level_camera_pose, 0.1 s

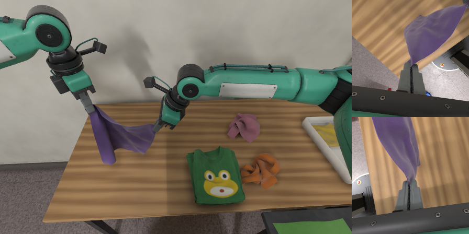R -64 427 366, -49 87 1, 3 1 100, 2. L -248 325 353, 1 100 0, 67 -1 -75, 2. Base. Head -3 46. Camera 1432, 0 72 70, 100 0 0
R484607341451587501503501600002 L438581338501600500567499425002 B500500500 E500500

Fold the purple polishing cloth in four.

R486604337459591498500503600000 L438583334501600497556497417000
